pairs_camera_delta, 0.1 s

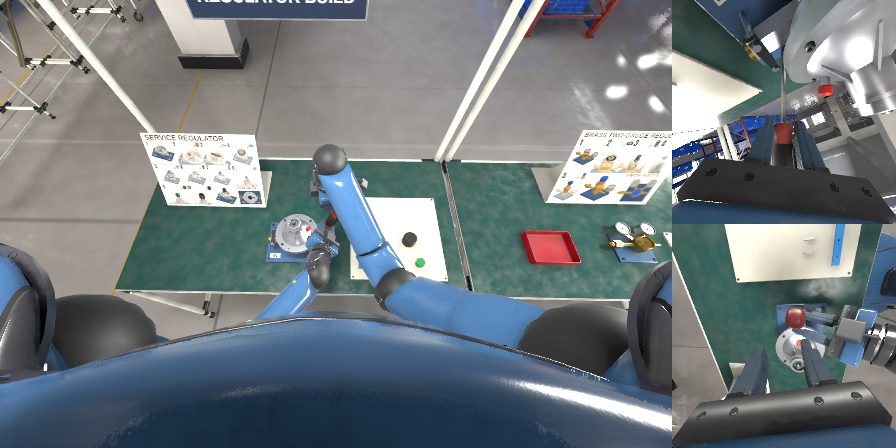R -29 -67 777, -6 31 95, 12 95 -30, 46. L -33 11 882, 10 -57 81, -78 -55 -30, 28. Base. Camera 942, 0 -45 -89

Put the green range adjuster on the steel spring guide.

R: position x=+53 y=+5 z=+3 rotation rx=+0.7 ry=+0.2 rz=+0.9 | L: position x=-1 y=-1 z=+0 rotation rx=+0.3 ry=-0.4 rz=+0.2 grip=-28 | base forward=+0 left=+0 turn_left=+0.0
